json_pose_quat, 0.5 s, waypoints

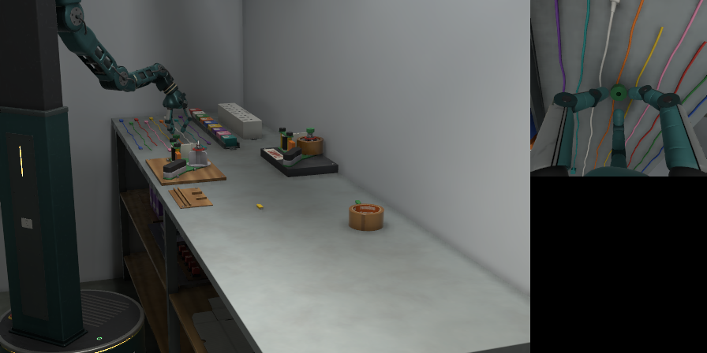R 622 -75 840, 0 0 -100, -49 87 0, 35, tips 0 -26 152, 22 13 152, -23 13 152. Base. Camera -2023 -1818 1526, 86 43 -27, 45 -89 0
{"arm": {"position": [0.622, -0.075, 0.840], "rotation": [0.001, -0.252, 0.968, 0.001], "gripper": 0.035, "thumb": [0.000, -0.026, 0.152], "index": [0.022, 0.013, 0.152], "middle": [-0.023, 0.013, 0.152]}, "base": [0.000, 0.000, 0.000]}

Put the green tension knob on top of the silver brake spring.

{"arm": {"position": [0.620, -0.076, 0.820], "rotation": [0.001, -0.251, 0.968, 0.000]}}
